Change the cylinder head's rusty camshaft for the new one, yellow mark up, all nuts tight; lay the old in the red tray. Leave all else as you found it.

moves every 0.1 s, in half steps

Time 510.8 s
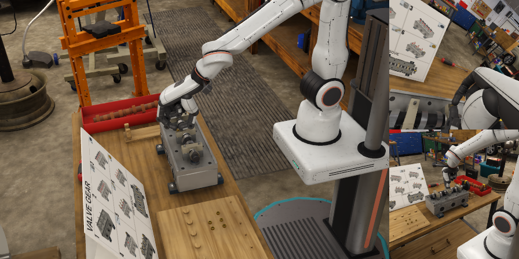C534 R471702549500600498401501517000t524554655i526578657m510563589r486560580l469560572e594597579

R504500498502566500500
R504500496504578500500
R504500496504582498500
R504502496502584498500
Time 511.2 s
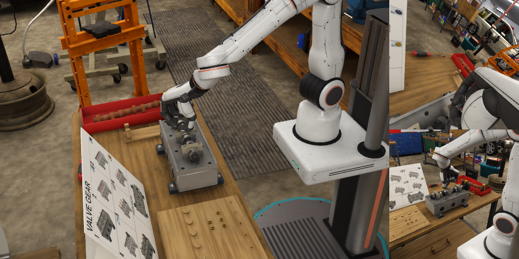C534 R472702549499600499424500564000t524554655i526578657m510563589r486560580l469560572e584597574

R504502494502588498500
R502502494502590498500
R502502494500592498500
R500502494500594498500
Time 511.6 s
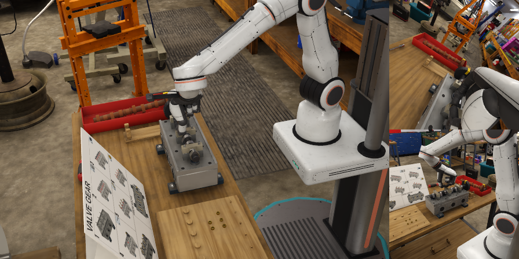C534 R473702549499600499489501599000t524554655i526579657m510563589r486560580l469560572e567602564

R500502496500598496500
R500502496500600496500
R498502496498604498500
R498500498498604498500
